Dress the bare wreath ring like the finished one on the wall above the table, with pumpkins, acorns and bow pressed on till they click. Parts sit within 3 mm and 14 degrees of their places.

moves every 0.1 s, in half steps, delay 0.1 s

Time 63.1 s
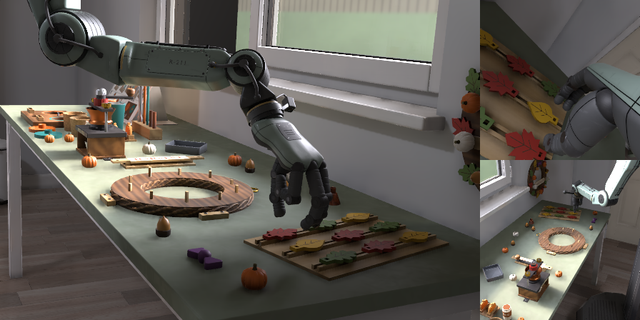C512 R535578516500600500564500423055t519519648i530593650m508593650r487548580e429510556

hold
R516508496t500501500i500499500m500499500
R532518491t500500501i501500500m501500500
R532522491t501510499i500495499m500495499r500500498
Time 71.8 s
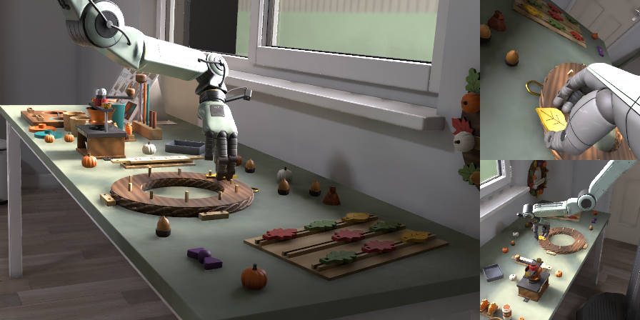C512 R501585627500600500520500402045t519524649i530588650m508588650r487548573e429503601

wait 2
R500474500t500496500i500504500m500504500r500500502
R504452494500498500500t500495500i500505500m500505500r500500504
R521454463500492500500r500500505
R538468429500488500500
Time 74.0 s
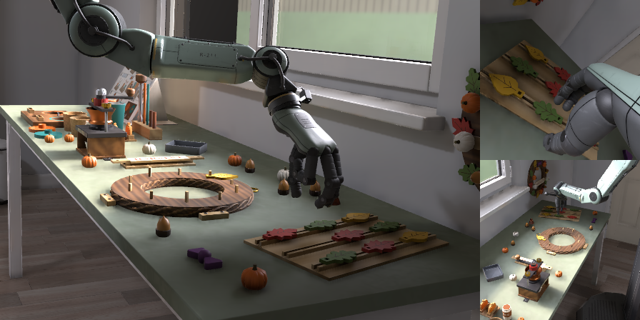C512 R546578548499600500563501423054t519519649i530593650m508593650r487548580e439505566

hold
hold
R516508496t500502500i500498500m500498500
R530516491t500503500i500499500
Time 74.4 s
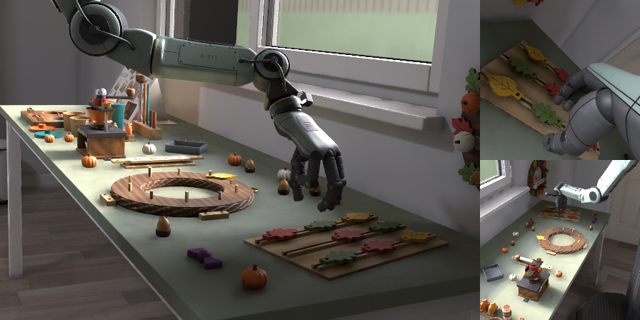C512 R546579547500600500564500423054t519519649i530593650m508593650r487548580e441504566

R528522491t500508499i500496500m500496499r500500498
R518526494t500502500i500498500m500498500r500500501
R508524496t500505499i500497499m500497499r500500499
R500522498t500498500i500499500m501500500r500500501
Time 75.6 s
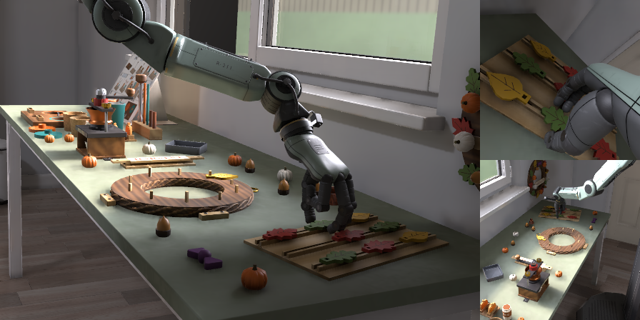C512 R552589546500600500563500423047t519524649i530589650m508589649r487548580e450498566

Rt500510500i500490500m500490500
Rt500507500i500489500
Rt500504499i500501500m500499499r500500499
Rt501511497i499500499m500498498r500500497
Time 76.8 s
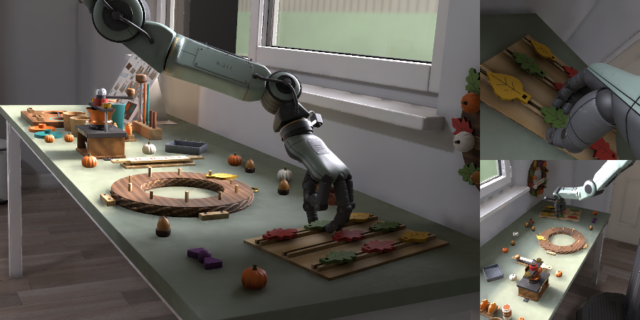C512 R552589546500600500563500423035t520530648i530583650m508584649r487549572e450498566

R496450504r500501497
R481446524500498500500
R463456547
R450468563500498500500m500492498r500502499
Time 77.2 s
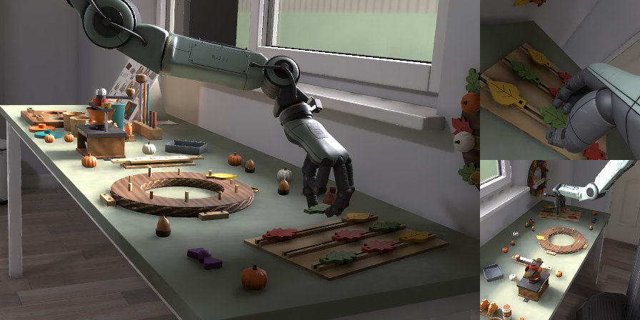C512 R549579549500600500564500423035t520530648i530583650m508584649r487550569e440505568

R438482580500496500500
R428496592500494502500
R422502598500494502500
R422502600500494502500
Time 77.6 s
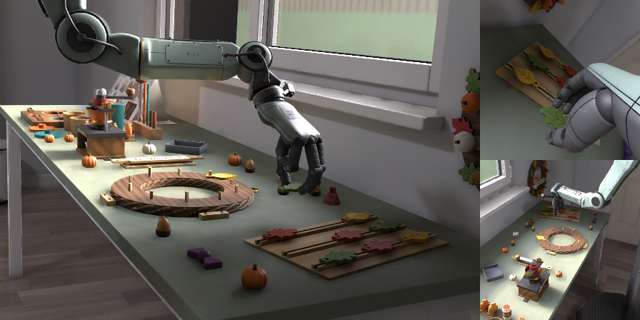C512 R535575567501600500567499425035t520530648i530583650m508584650r487552568e424512573

R422502598
R422504598502496502500
R422504598502494502500
R422502598500494502500
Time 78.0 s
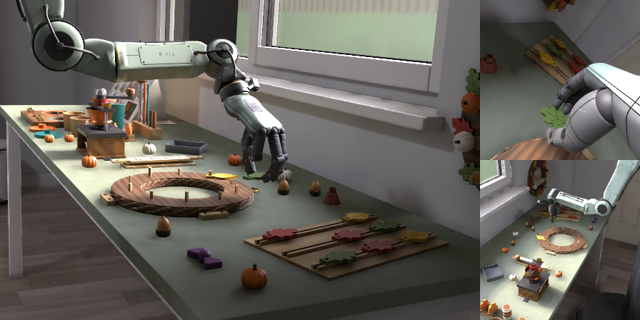C512 R518575589501600500569499428035t520530648i530583650m508584650r487552568e412515576

R422502600500494502500
R422502600502494502500
R422502598502494502500
R422502598502494502500
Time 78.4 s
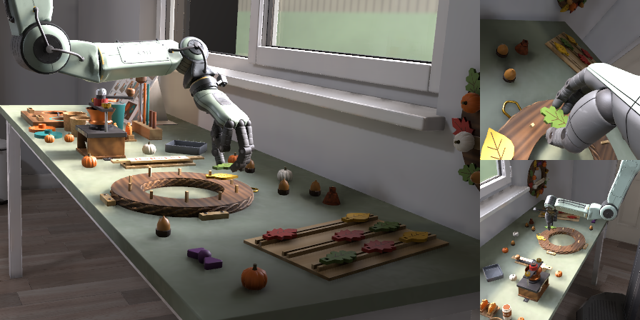C512 R500575611501600499572499431035t520530648i530583650m508584650r487552568e405516578

R424502598
R428504592502496502500
R444510573
R463514549500496502500
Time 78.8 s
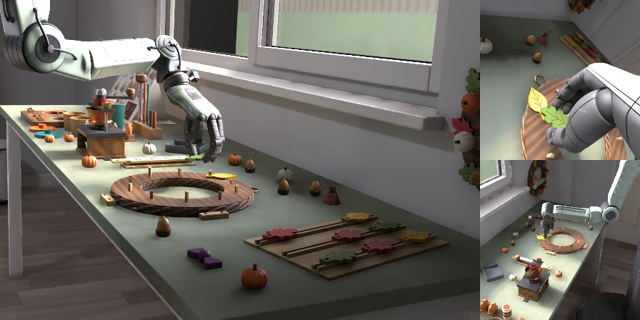C512 R484576631501600500575499433035t520530648i530583650m508584650r487552568e403516583

R483510522
hold
hold
R500510500
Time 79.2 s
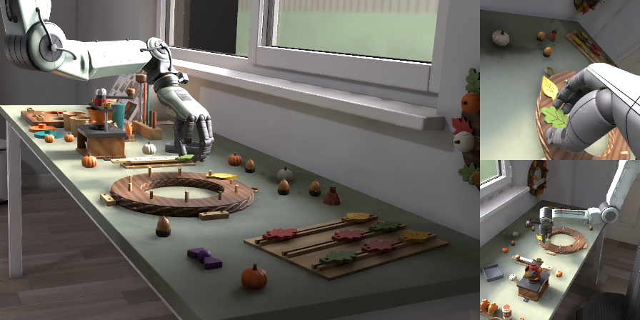C512 R481578635500600499575499434035t520530648i530583650m508584650r487552568e403516584

R498518502502500500500
R498516502
R498514502
R500512500
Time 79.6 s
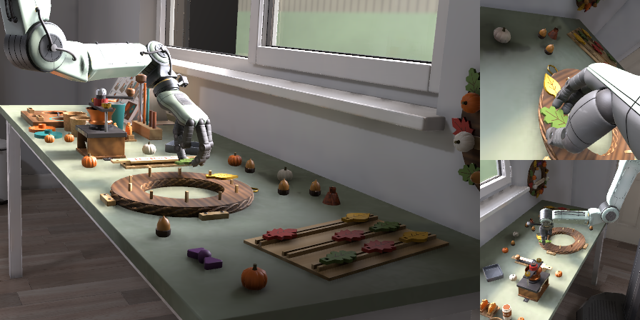C512 R481581635500600500575500434035t520530648i530583650m508584650r487552568e403516584

R500510500
R500508500
R500508500
hold
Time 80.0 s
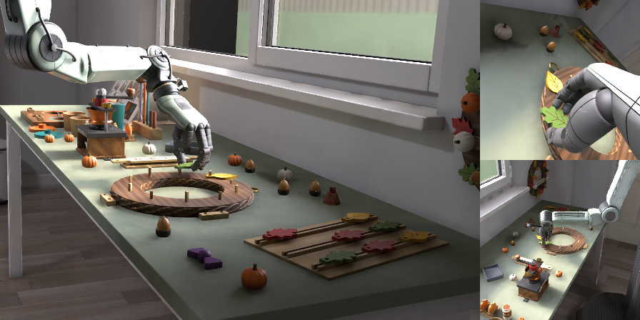C512 R481583636500600500575500434035t520530648i530583650m508584650r487552568e403516584

hold
hold
R500494500
R500486500
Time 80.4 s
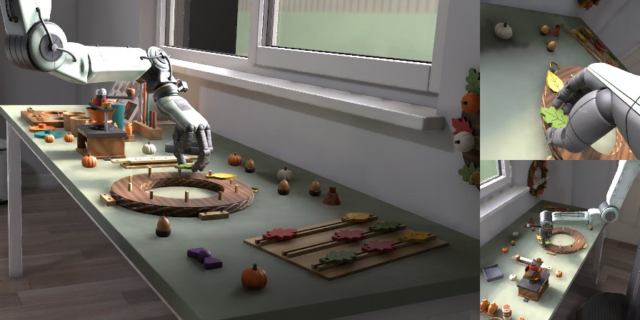C512 R481583636500600500575500434035t520530648i530583650m508584650r487552568e403516584

R500482500
R500484500
R500484500
R500486500500500502500
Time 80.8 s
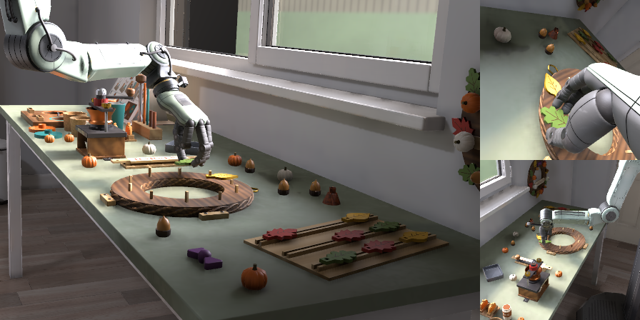C512 R481580636500600500575500434035t520530648i530583650m508584650r487552568e403516584

R500490500
hold
hold
hold
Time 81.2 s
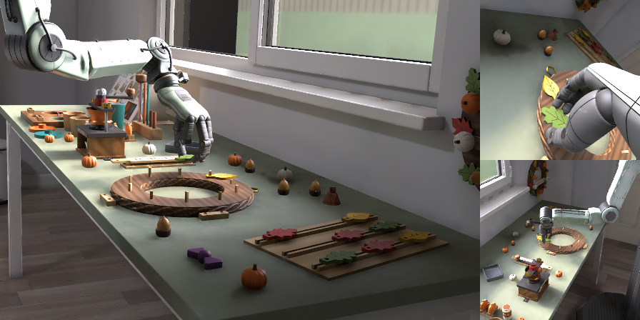C512 R481578636500600500575501434035t520530648i530583650m508584650r487552568e403516584

R502510500
R502516500
R500516500
R500512500
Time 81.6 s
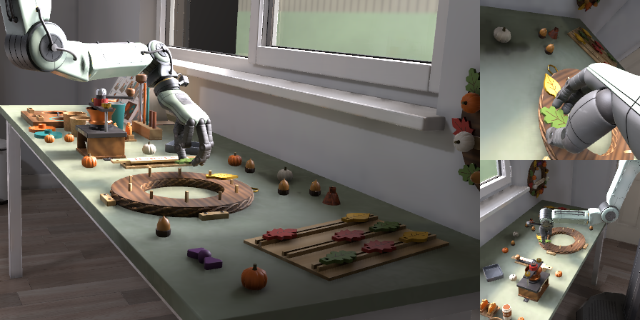C512 R481581635500600500575501434035t520530648i530583650m508584650r487552568e403516584

R500510500500498498500
R500508500
R500510500500500500500
R500508500
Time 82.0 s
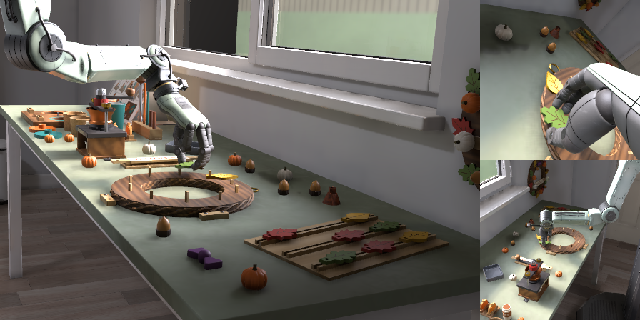C512 R481583635500600500576500435035t520530648i530583650m508584650r487552568e403516584

R500504500
R500502500
hold
hold
R500504500t501510498i500494498m499494498
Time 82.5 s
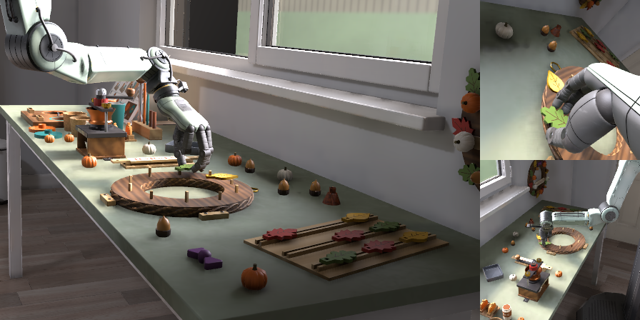C512 R481584635500600500576500435035t520530648i530583650m508584650r487552568e403516584

R500508500t500503500i500498500m500498500
R500508500t500501500i499500500m500499500
R500506500t500501500i499500500
Ri500499500m500499500
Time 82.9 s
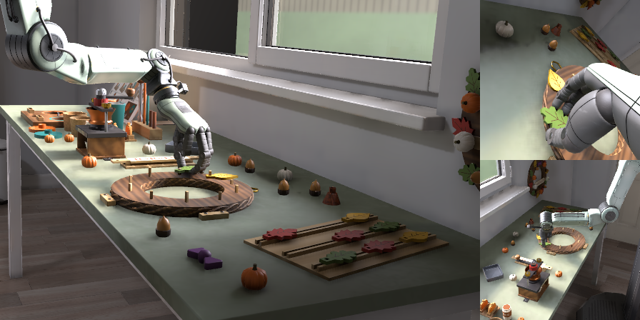C512 R481585636500600500576500435037t520528649i530584650m508585650r487552568e403516584

hold
hold
Rt500499499i500503500m500503499
Rt500497499i500505500m500505499
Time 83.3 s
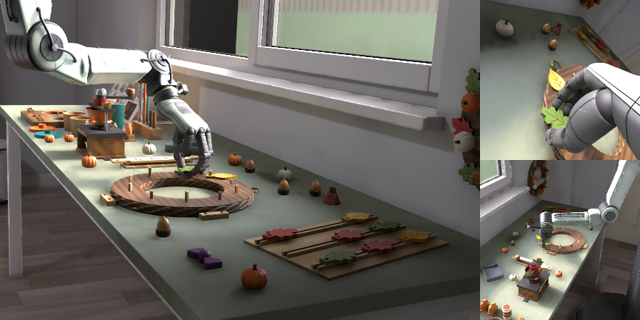C512 R481585636500600500576500435038t520528649i531584650m508585650r487552568e403516584

Rt500497499i500506499m500505499
Rt500498500m500502500
Ri500502500m500499501r500499501
Ri500499501r500498505
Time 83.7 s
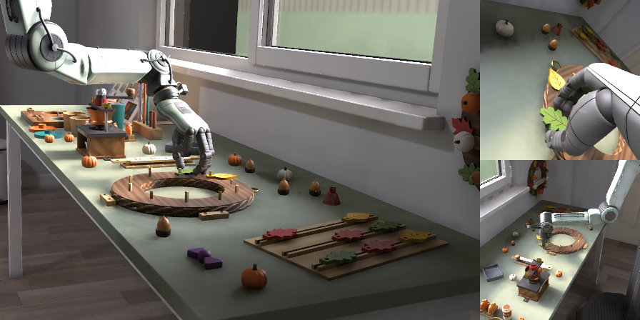C512 R481585636500600500576500435046t519525648i531590649m508590649r487552568e403516584

Rr500499506
Rr500499506
Rr500499505
hold
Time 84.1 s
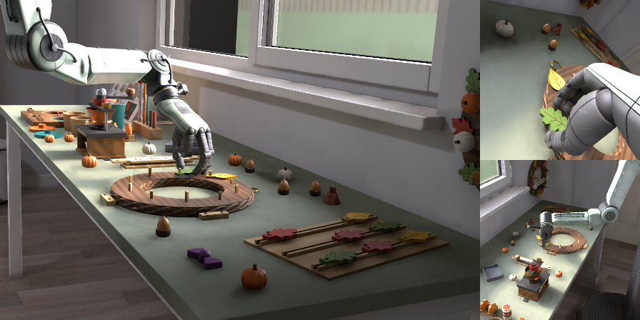C512 R481585635500600500576500435045t519525648i531589650m508588650r487550575e403516584

Ri500499499
R500494500t500500501i500496500m500497500r500499503
R502470498t500499501i500498500m500499500
R514452494500498500500t500504500i500497500m500497499r500499501
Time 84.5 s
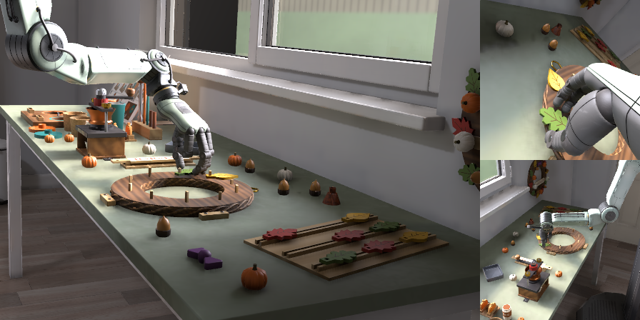C512 R481584635500600500576500435043t519524649i531587650m508587650r487549578e403516584

R551456477500490500500t501511498i500494499m500494498r500500497
R587472458500482500500t500503500i500499500m500499500r500500501
R601488443500478500500t500503500i500498500m500498500r500500501
R602498435500476500500t500496501i500502500m500502501r500500502
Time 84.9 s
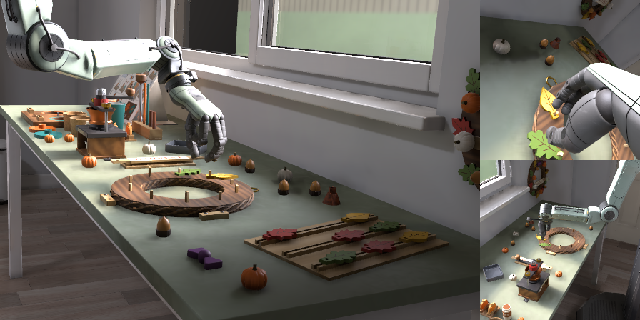C512 R494576629500600500582501442034t520530648i531583650m508583649r487548579e407516582

R598500428500476498500
R592500422500476498500t500498500
R584500414500476498500
R578500406500476496500
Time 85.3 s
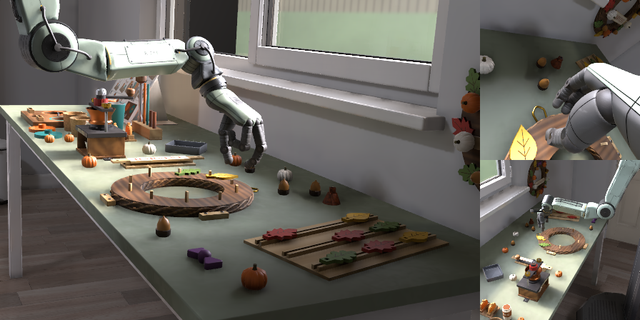C512 R516576612499600500591501459038t520528649i531584650m508584650r487548579e413515578

R570500400500476496500
R559500394500474498500
R549500389500474498500
R539502385500474498500
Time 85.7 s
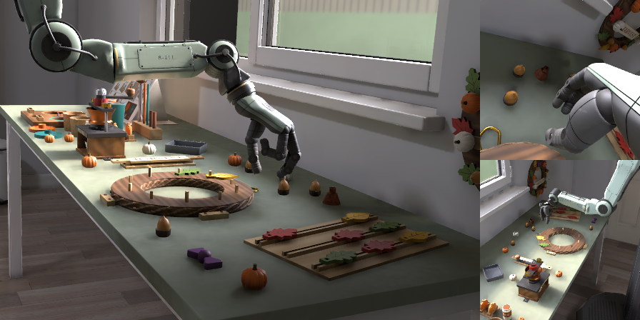C512 R530576590499600500597501477038t520528648i531584650m508584650r487548579e417514571

R527502383500474498500
R515500380500476498500
R503498378498476498500
R491498380498474500500
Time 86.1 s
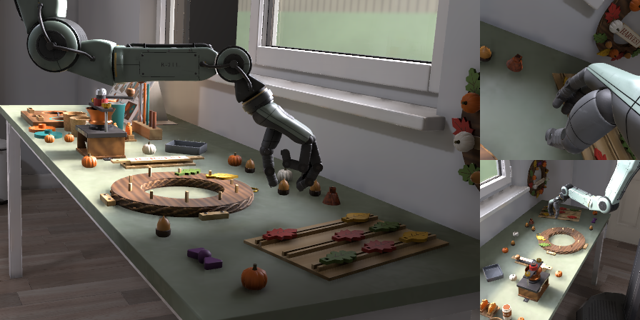C512 R536576563500600501600500497038t520528648i531584650m508584650r487548579e420514562

R479500382500474500500
R469502385500476500500
R459502387498476500500
R451500389498476500500
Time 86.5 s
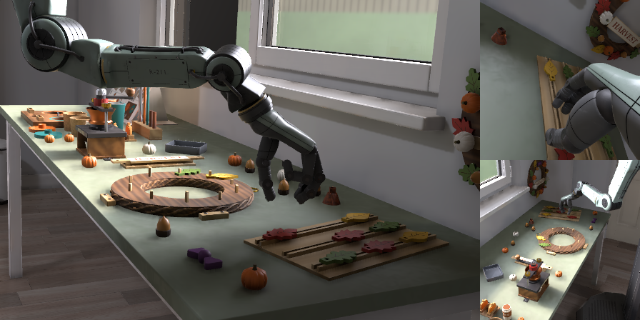C512 R530576537500600501599500517038t520528648i531584650m508584650r487548579e420513553

R441500395498478500500
R434500402498478500500
R426500408500478502500
R420500410500478502500
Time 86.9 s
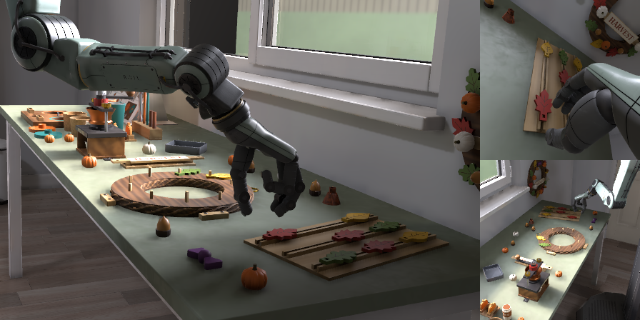C512 R517576514501600500594499534038t520528648i531584650m508584650r487548579e417512545

R414502416498478502500
R416506426498480502500
R437520446498486502500
R459528469500492504500
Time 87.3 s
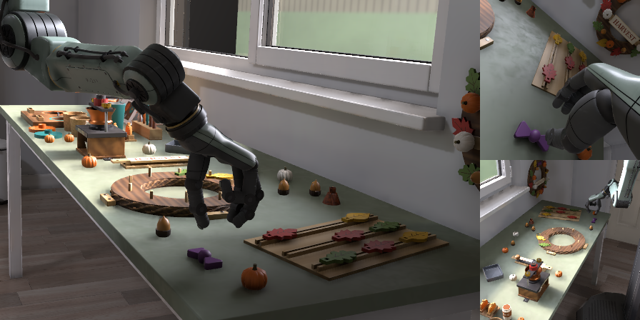C512 R499577496502600500588498548038t520528648i531584650m508584650r487548579e414511538

R480520487500496504500
hold
hold
R502502504
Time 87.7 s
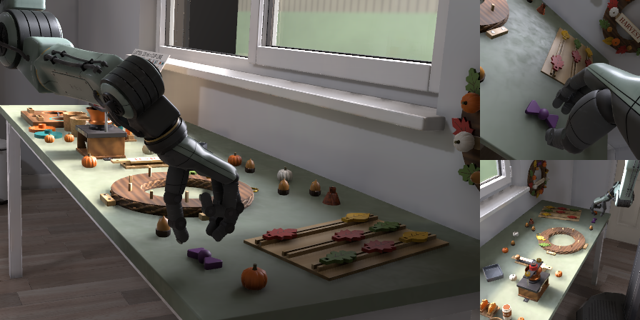C512 R495580493500600500586499550038t520528648i531584650m508584650r487548579e414511537

R506510516t500503500i500497500m500497500
R511516528i500499500m500499500
R511524528498498500500t500508499i500497500m500496499r500500498
R509528520t500501500m500498500r500500501
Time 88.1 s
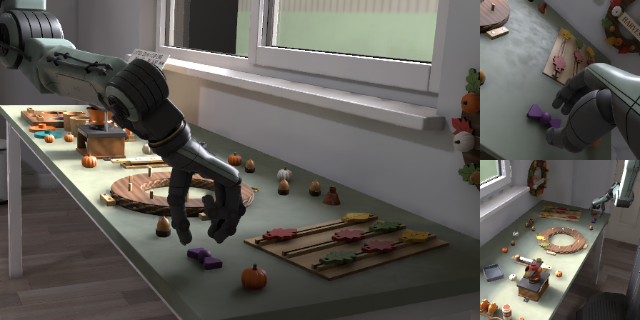C512 R496583497500600500586500550033t520530648i531583650m508583650r487548579e414512539

R504526508500500500500t500503500m500498500r500501500
R502522502t500498500m500500501r500500501
R500520500t500498500
R498520500
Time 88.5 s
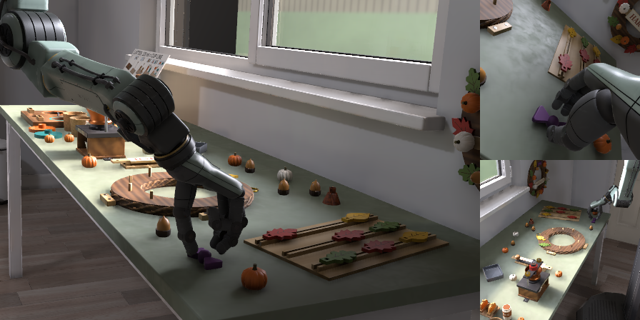C512 R497589499500600500586500551029t520533648i531581650m508581650r487549579e415511538

R500512500
hold
hold
hold
